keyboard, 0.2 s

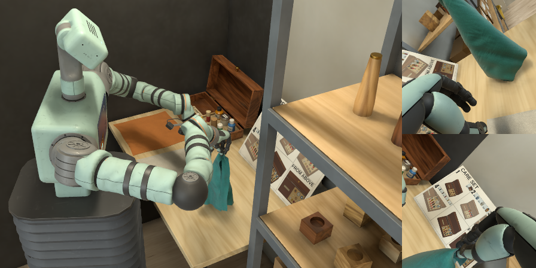R 77 936 1190, 14 98 13, 73 -19 65, 0, tips 12 34 106, 18 40 105, 7 43 106. L 6 1075 1358, 0 100 -1, -83 1 55, 26, tips 13 -20 104, 18 -58 105, 3 -59 105. Base. Camera 1218, 0 59 81, 100 0 0

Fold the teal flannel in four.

R> a7 r34 s2 i3 l3 L> x1
